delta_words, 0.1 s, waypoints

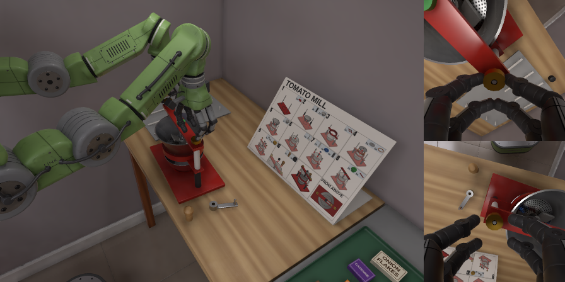R -49 538 677, 0 100 -1, -73 1 69, 36, tips 18 -26 146, 18 26 146, -18 26 147, -18 -26 146. L -149 569 897, 4 98 18, -97 0 23, 22, tips 18 18 146, 18 -20 147, -18 -6 142, -18 6 142. Base. Camera 794, 0 65 76, 100 0 0

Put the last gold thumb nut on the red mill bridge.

R down 25 tipaway 0 open 1t500500501i500501500m500500501r500500501 L right 0 tipaway 0 close 13t500498500i500503499m500501500r500499500 B500500500
